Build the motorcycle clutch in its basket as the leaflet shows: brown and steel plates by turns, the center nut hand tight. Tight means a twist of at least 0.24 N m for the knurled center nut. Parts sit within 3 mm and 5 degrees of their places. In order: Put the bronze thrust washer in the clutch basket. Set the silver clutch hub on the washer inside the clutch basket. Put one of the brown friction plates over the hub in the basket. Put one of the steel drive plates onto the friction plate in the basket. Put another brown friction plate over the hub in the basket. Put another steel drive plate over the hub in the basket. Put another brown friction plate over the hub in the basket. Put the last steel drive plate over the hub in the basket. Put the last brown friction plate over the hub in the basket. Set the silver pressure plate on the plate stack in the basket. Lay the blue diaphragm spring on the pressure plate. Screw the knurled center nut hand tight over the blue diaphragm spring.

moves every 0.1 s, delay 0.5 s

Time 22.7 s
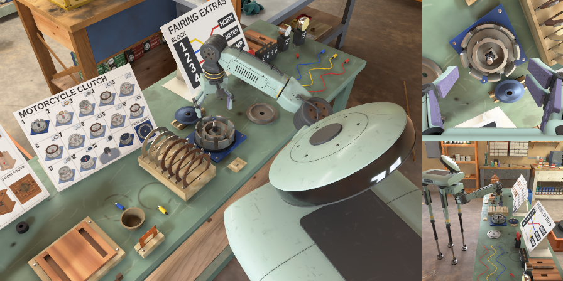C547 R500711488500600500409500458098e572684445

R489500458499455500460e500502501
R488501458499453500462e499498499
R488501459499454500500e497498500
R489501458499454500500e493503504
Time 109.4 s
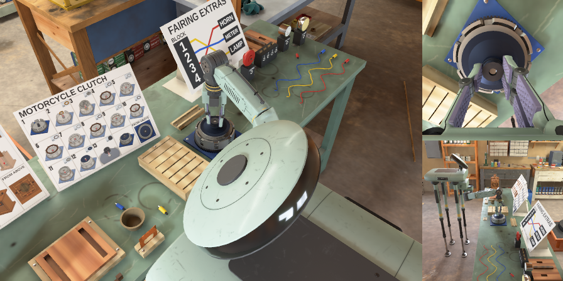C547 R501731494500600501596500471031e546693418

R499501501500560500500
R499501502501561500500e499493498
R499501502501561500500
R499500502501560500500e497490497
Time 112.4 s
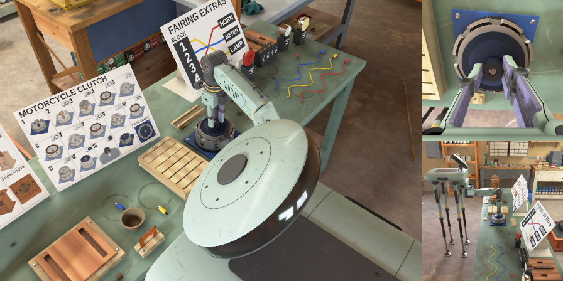C547 R501731493499600500562500578031e545686415

R501500500500439500500e501508504
R500500500500440500500
R500500500500439499500e500506503
R500500501500440499500
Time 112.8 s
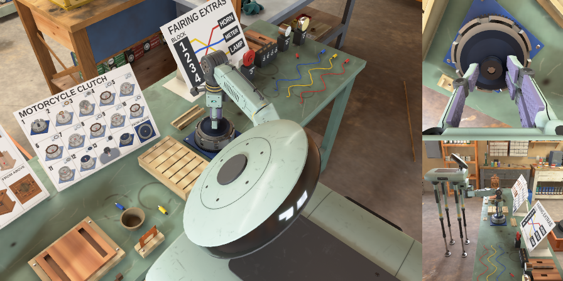C547 R502731494500600500489500599046e545689417

R500500501500440500500e499505503
R500500500499439500500
R500500500500439499500e500505502
R499500500500440499500
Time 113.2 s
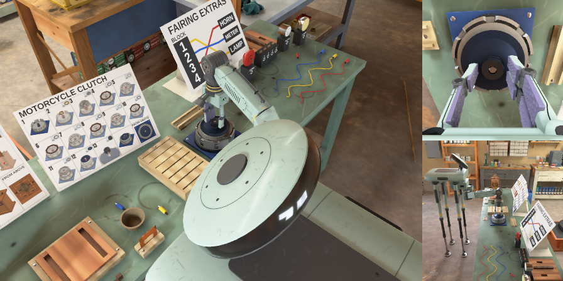C547 R502732494500600501415500553046e546693418

R500500500500438500500e500504502
R499501500499439500500e499495498
R500500500500440500500e499493499
R500499500500439499500
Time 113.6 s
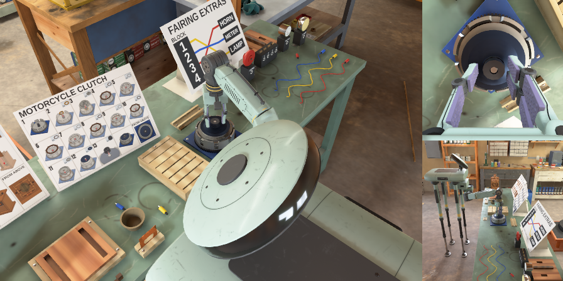C547 R502731494500600500405500470046e546696419

R500500500500439500500e501504501
R499501500500440500500
R500500500500439500500e500495498
R500500500500438500500e500493497
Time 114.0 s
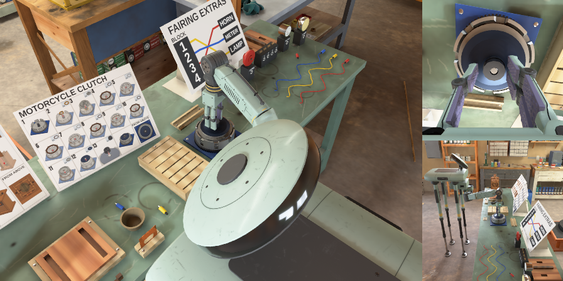C547 R502731494500600500463500407046e546695419

R500499499500440500500
R500500499500441500500e501504501
R500501500500440499500
R500499500500439499500e500504501
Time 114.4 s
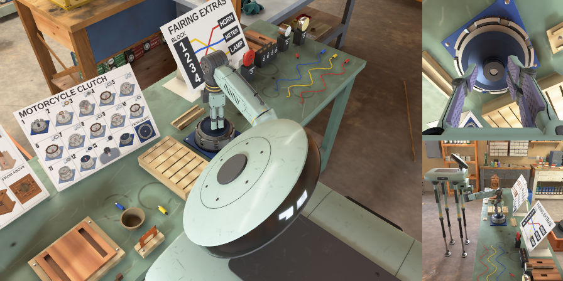C547 R501732494500600500549500413046e546696419

R500499500500444500475
R500500500500464500500
R500501500500486500500
hold
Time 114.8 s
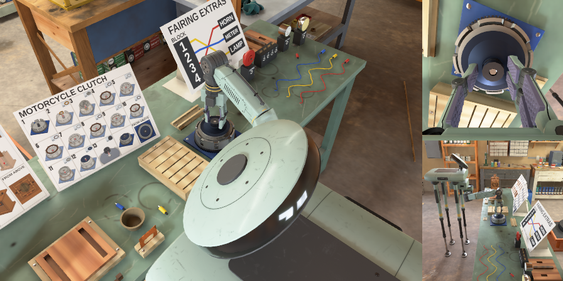C547 R502731494500600500599500483046e546697419

R500500500
hold
hold
hold
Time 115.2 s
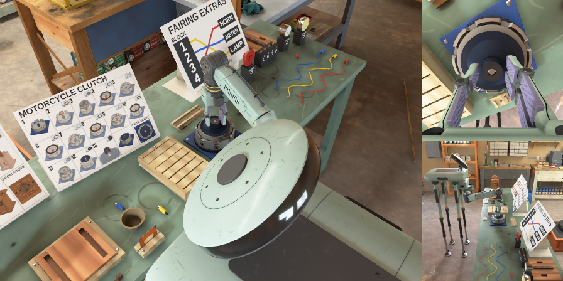C547 R502731494500600501593499536035e546698420

hold
R501500500500525500500e500495499
R501500500500549500500
R501500500500560500500e499493499
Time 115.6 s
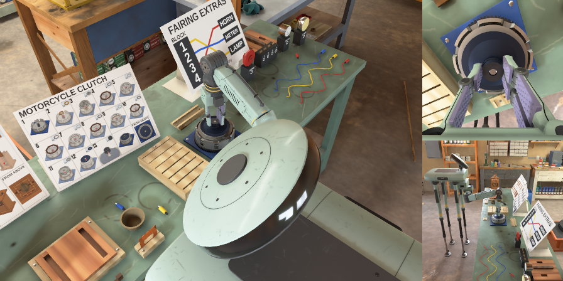C547 R501731493500600501593500536032e546699420

R501500500500560500500
R501500500500562500500e500493497
R500500500500562500500
R500500500500561500500e500492496
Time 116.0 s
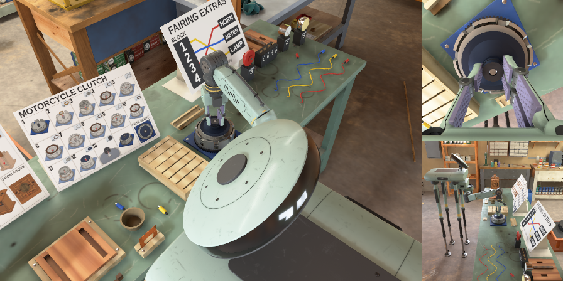C547 R501731494500600501600500503031e546697419

R500500501500561501500
R500500501501561501500e500492497
R500500501501560500500
R499500501501561500500e499492498
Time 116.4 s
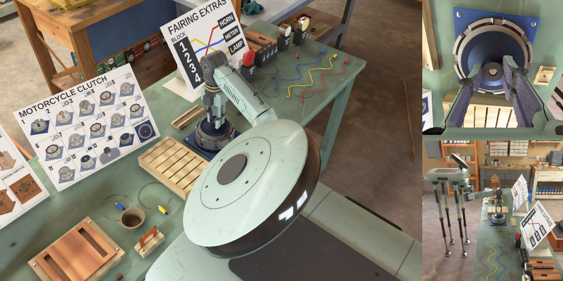C547 R502731494501600500566500425031e546695419

R499500501501561500500
R499500502501560500500e498490497
R499500502501561500500
R500500502501561500500e498489496
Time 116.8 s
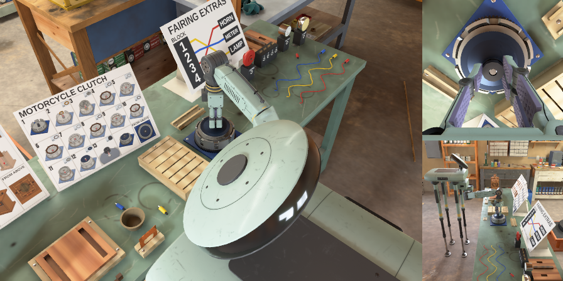C547 R502732493500600500483500401031e545692418

R500500502502562500500
R500500502502560500500
R500500503501560499500
R500500503501561500500
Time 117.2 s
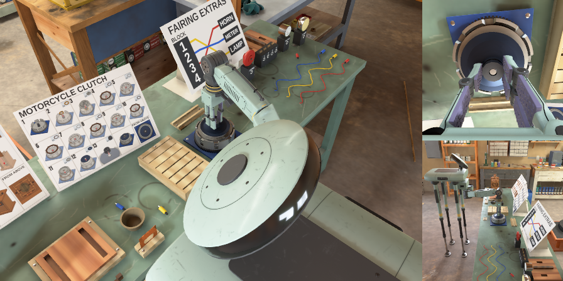C547 R502732493500600499408500461031e545689417

R500500503501561499500e499499500
R501500502501560499500e501504501
R501500502501560499500
R501500502501562499500
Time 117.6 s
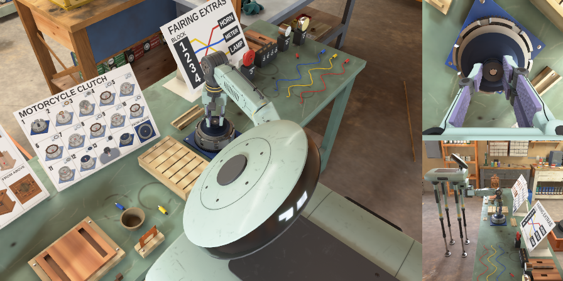C547 R502732493500600499407500536031e545686415

R501500502501562499500e500500500
R501500502501560500500
R502500502501556500500
R502500501501536500500
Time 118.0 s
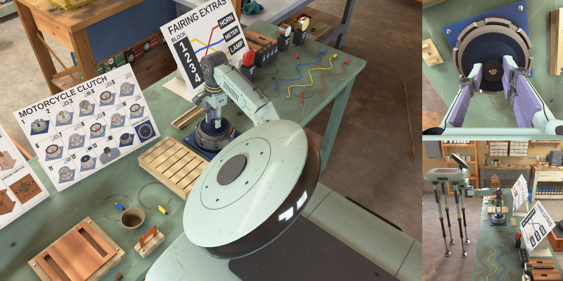C547 R501732493500600500468500595031e545686415

hold
R502500501500503499500
Re498496499
hold
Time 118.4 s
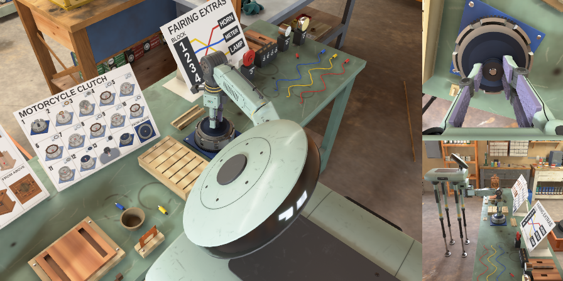C547 R501732493500600500557500582031e545686415

hold
R500500500500500500500
hold
hold
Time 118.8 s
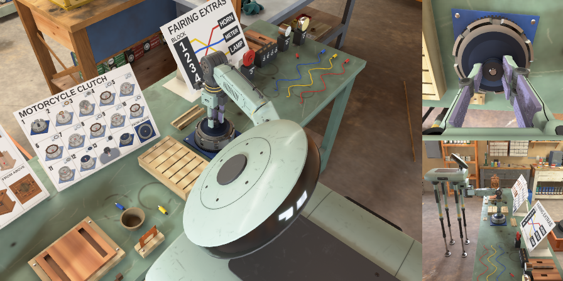C547 R501732493500600500562500578031e544685415

hold
R501500501500474500515
R502500501500450499500e503508501
R502500501500440499500
R501500500500439500500e503509502
R500501500500439500500
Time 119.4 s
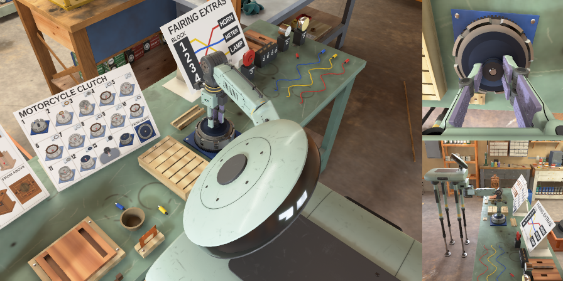C547 R501732493500600500563500578031e544684415

R500501500500440500500e501508504
R499500500499440500500
R500500501500440500500e500507503
R500500500500440499500
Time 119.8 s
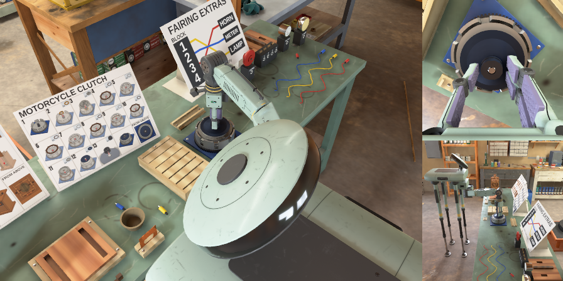C547 R502732494500600500488500599046e545688416

R500500500500440499500e500506502
R499500500500439500500
R501500501500440500500e500506503
R500500500500439500500
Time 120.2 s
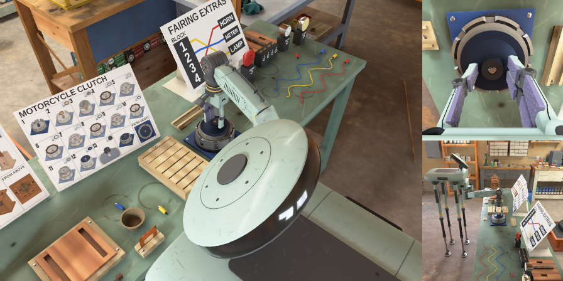C547 R502732494500600500415500553046e546692417

R500500500500440499500e499505503
R500500500500440499500
R500500500500439499500e499497500
R499501500500438500500e499492499
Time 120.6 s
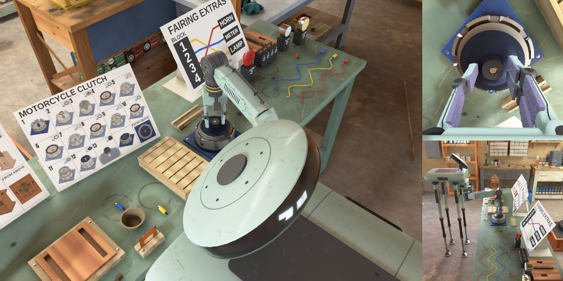C547 R502732494500600500405500469046e546695418

R500500500500440500500
R500500500500440500500e500503502
R500500500500439500500
R499500499500439499500e499499501
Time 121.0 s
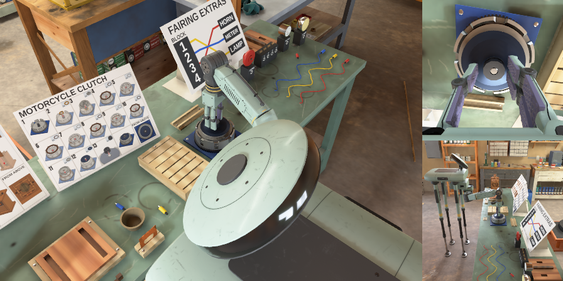C547 R502732494500600500464501407046e546697419

R500500500500438499500e499493498
R500499500500440500500e500494498
R500499500499439500500
R500500500500439500500e500505502
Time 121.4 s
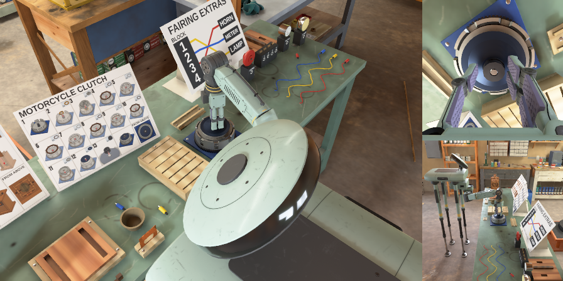C547 R502732494500600501548500413046e546697419

R500500500500443500475
R500500499500465500500
R500501500500487500500
hold
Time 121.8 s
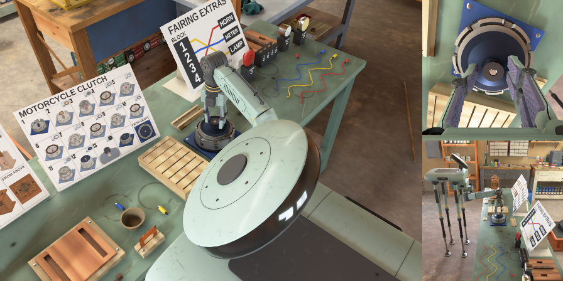C547 R501732494500600500599500483047e546696419

hold
hold
hold
hold
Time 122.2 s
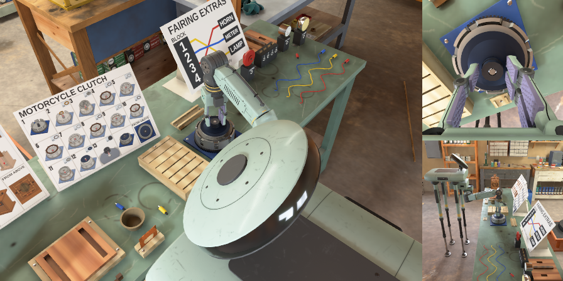C547 R501732494500600500593500536035e546698420

R501500500500525500500e500495499
R501500500500549500500
R501500500500560500500e500493498
R501500500500561500500
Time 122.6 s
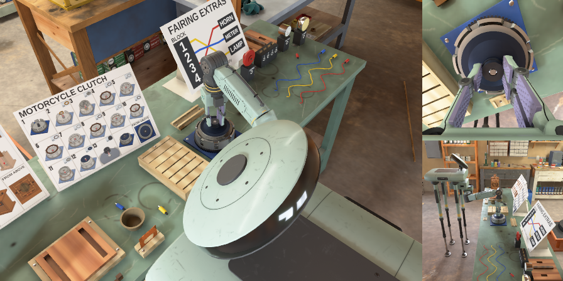C547 R501732493500600500593500537032e546698420

R500500500500560500500e500493497
R500500500500561500500
R500500501500561500500e499492497
R500500501500562500500
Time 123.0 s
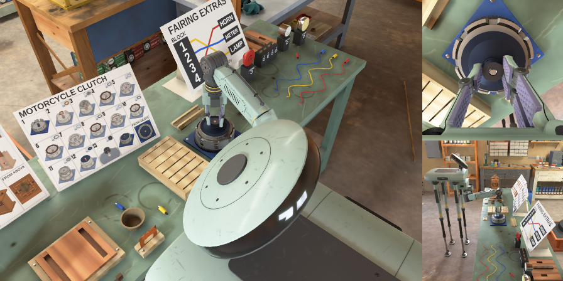C547 R501732494500600500598500481032e546696419

R500500501501562500500e499492498
R499500501501561500500e499491497
R499500501501561500500
R499500501501560500500e499491496
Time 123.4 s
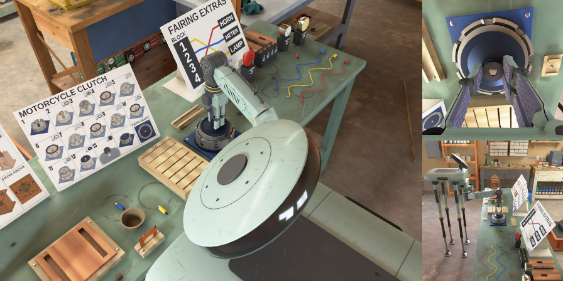C547 R502732494500600500548500412032e546693418

R499500502501560500500
R500500502501560500500e498489496
R500500502502561500500
R500501502502562500500
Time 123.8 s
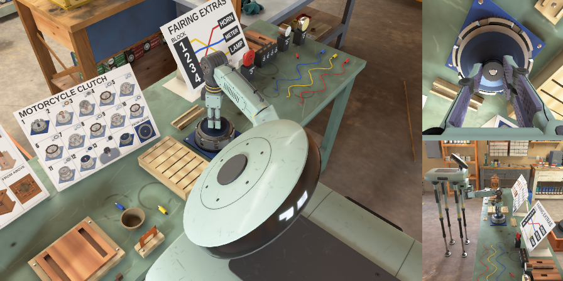C547 R502732493501600500462500408032e545690417

R500501502501561500500
R500500502501561500500
R500500502501561499500e500501500
R500500502501561499500
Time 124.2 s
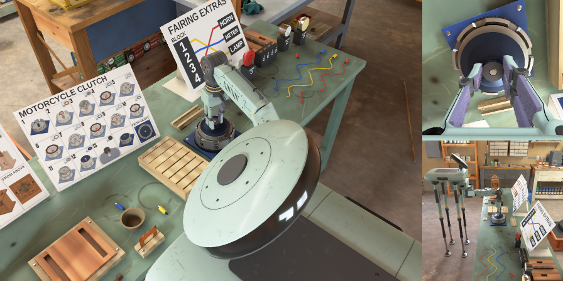C547 R502732493500600499404500471032e545686416

R501500502501560500500
R501500502501561500500e500501501
R501500502501561499500
R501500502501561499500
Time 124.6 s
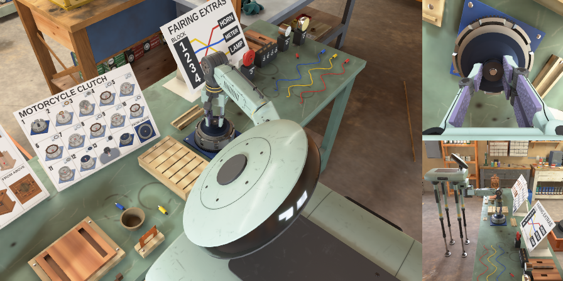C547 R502732493500600500417500556031e545685415

R501500502501560500500e500502502
R501500502501557500500
R501500501501536500500
hold
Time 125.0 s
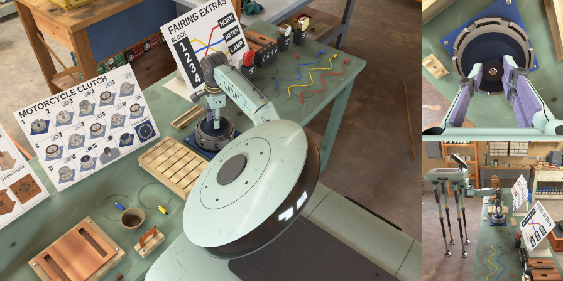C547 R501732493500600500491500600031e545686415

hold
R502500501500500499500
hold
hold
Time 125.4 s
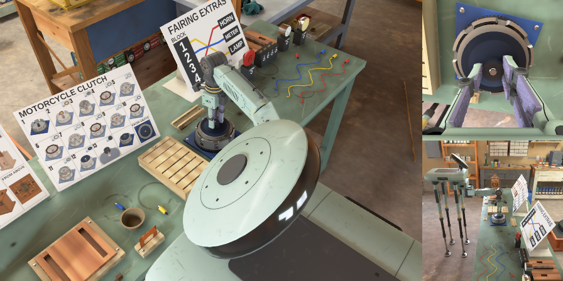C547 R501732493500600500560500580031e545686415

R500500500500500500500
hold
hold
hold
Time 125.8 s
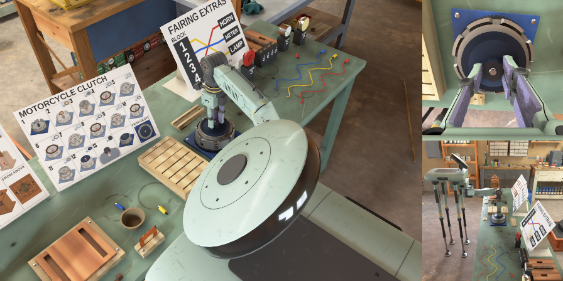C547 R501732493500600500562500578031e545686415

R501500501500475500515
R502500501500450500500e502508502
R502501501500440499500
R500500500500439499500e502508502
R499500500500439500500
R500500500500440500500e501507503
R501501500500440500500
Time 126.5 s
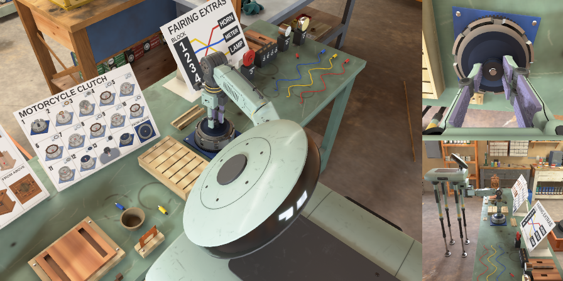C547 R501732493500600500542500591036e545688416

R500500500500440500500e500506503
R500500500500439499500
R500500501500439499500
R500500501500439499500e499506503
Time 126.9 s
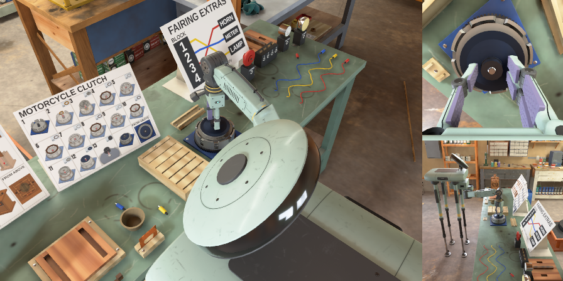C547 R502732494500600500456500590047e546691417

R500500500499440500500
R500500500500439500500e500504502
R499500500500440500500
R499500500500438499500e499496499
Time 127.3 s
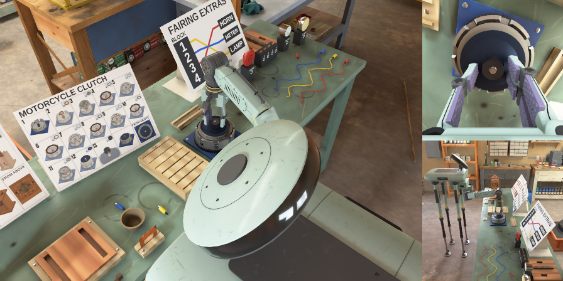C547 R502732494500600501403500523047e546695418

R500501500500439499500e499492498
R501500500500439500500
R500499500500439500500e501504501
R499500500500439500500
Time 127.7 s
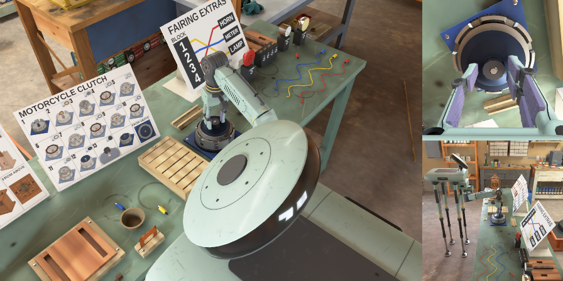C547 R502732494500600500428500431047e546697419

R499499500500443499475e499499500
R500500500500464500500
R500500500500487500500
hold
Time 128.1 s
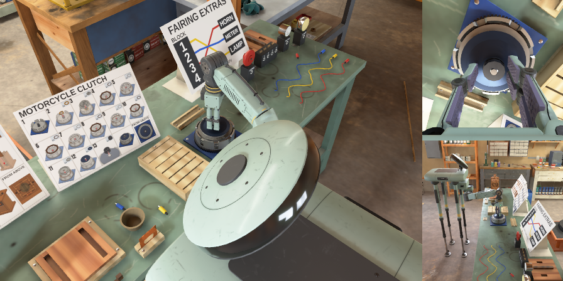C547 R502732494500600500497500400047e546697419

R500501500
hold
hold
hold
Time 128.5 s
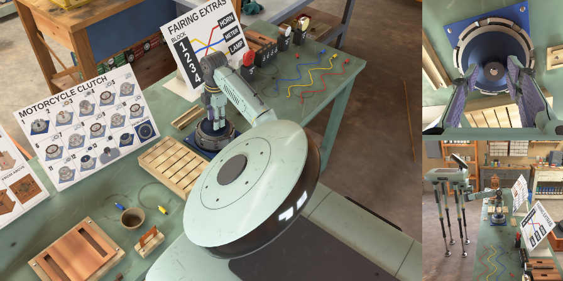C547 R501732494500600501558500419039e546697419

hold
R499501501500523500500e500495498
R499501501500546500500
R499501502501556500500e499493498
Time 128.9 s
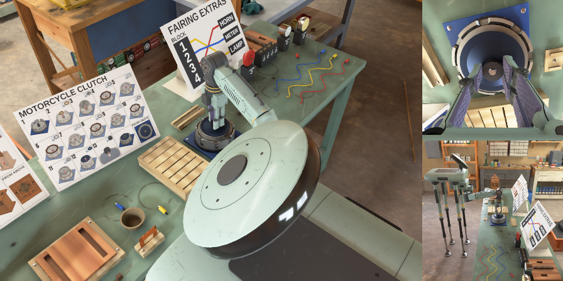C547 R502732493500600500559500419031e546697419

R499501502501556500500
R499501502501557500500e499493498
R500501502501557500500
R500501502501558500500e500492497
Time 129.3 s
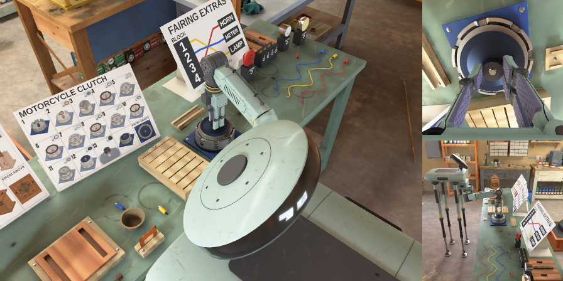C547 R502732493500600500540500408031e546695419

R500501502501557500500
R500501503501558500500e499491497
R500501503501558500500
R500501503501557500500e498491497
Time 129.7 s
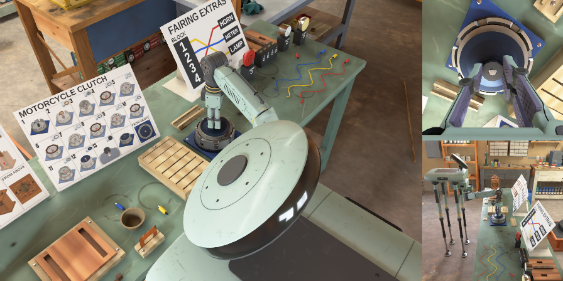C547 R502732493500600500461500408031e546693418

R500501503501555500500
R501501503501535499500
R501501503501514499500
hold
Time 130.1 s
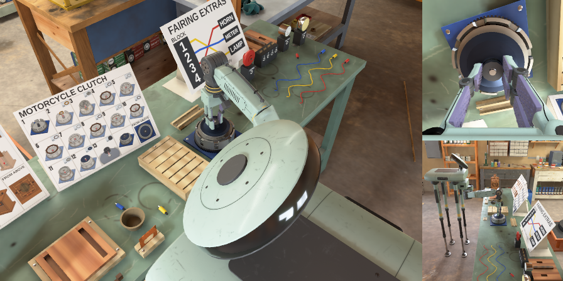C547 R502732493500600499406500466031e545690417

hold
R501501503501513499500
R501501503501525499500e498493498
R501501502501531499500
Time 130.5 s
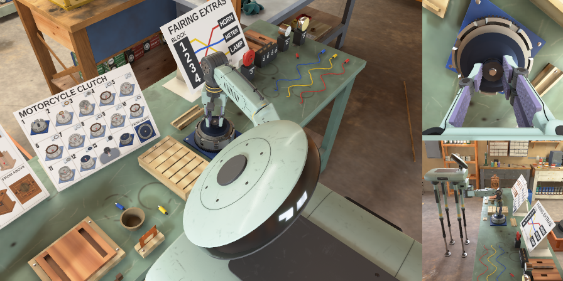C547 R501732493500600499403500524031e545688416

R501501502501530499500
R501501502501519499500
R502501502501509499500
hold
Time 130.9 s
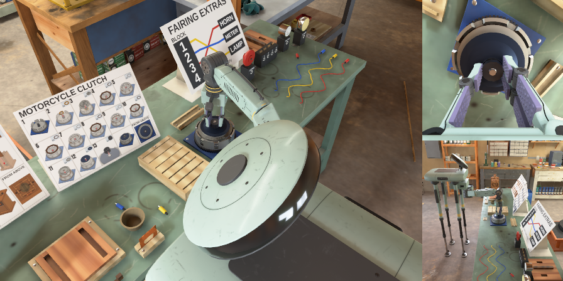C547 R501732493500600500407500536031e545687416

hold
R501501502501513500500
R501501502501523500500
R502501502501527500500e502504501
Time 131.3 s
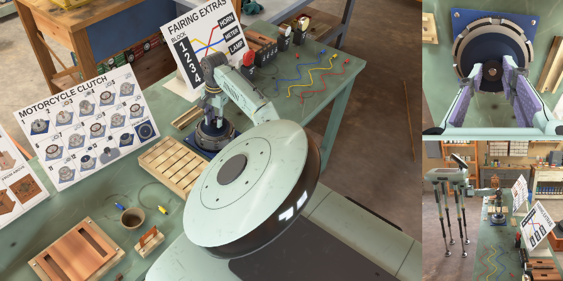C547 R501732493500600500422500563031e545686415

R502501502501526500500
R502501502501518500500
hold
hold
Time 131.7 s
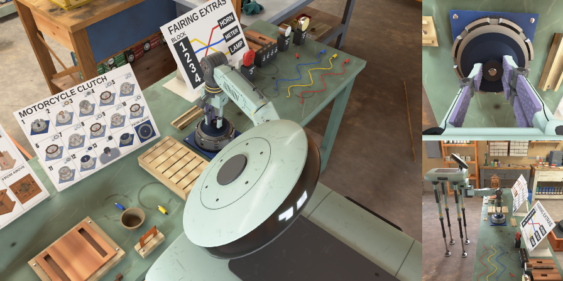C547 R501732493500600500430500571031e545685415

R500500500500500500500
hold
hold
hold
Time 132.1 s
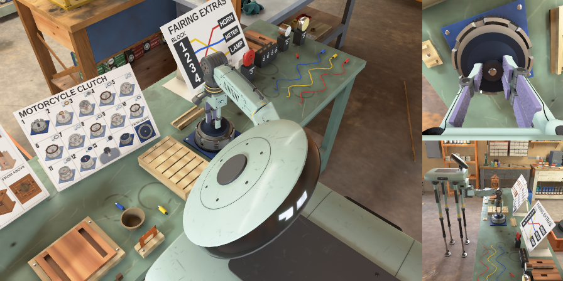C547 R501732493500600500451500587031e545686416

R500500500
hold
hold
hold
R500500500500500500529
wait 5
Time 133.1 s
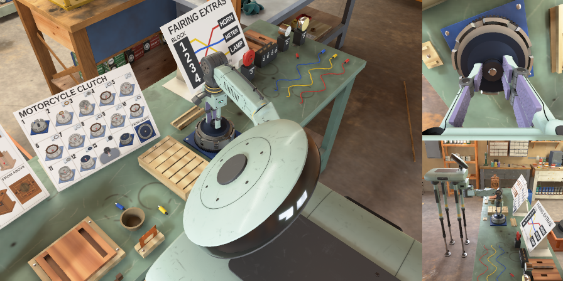C547 R501732493500600500450500587032e545686415

hold
R500493500500502500500
R501483501500503499500
R502472500
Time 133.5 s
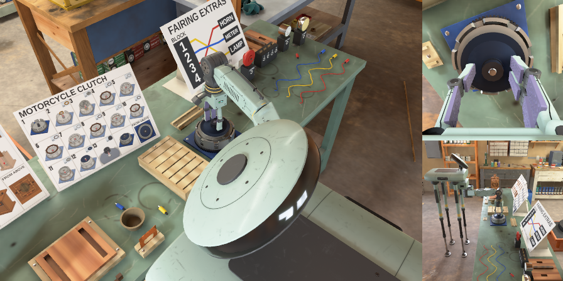C547 R501732493500600500450500587060e545686415

R503465498e495497501
R508460494e498500501
R512458490500500500500e500499499
R512464489e501498498
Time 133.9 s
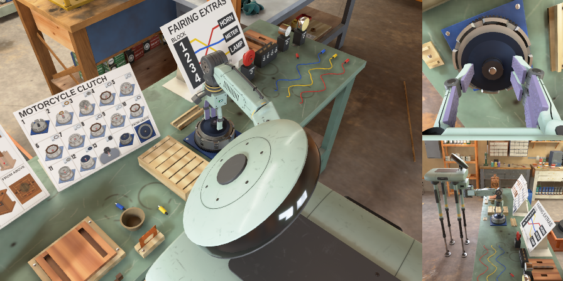C547 R502729493500600500453500588060e544685416

R510473491e500497498
R506485495
R502494498
hold
